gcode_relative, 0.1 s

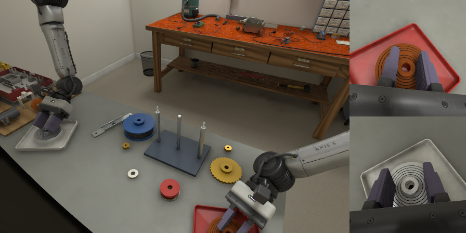R 356 -384 52, 83 31 -47, 34 -94 0, 45. L 248 289 51, 87 -12 -47, -14 -99 0, 27. Base. Camera 494 321 531, -62 -50 -61, -64 77 2

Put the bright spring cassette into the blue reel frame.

T2 G91 G1 X0.8 Y-0.3 Z-1.2 A0.0 B0.0 C0.0 S1.0
